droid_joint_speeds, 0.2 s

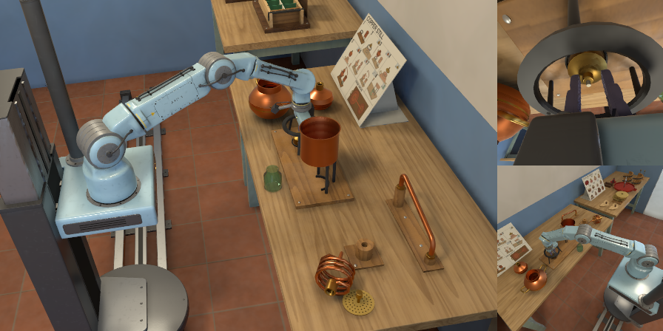R joints -24 70 -9 51 -10 72 -4, 708 242 53, -1 0 -100, 0 -100 0, 29. Torso joints 491. Base. Camera 335 -1336 1176, 9 78 -62, 99 -15 -6

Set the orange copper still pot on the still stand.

[-0.03, -0.18, -0.02, -0.01, -0.08, 0.23, -0.06, 0.60, 0.000, 0.000, 0.000, 0.00]
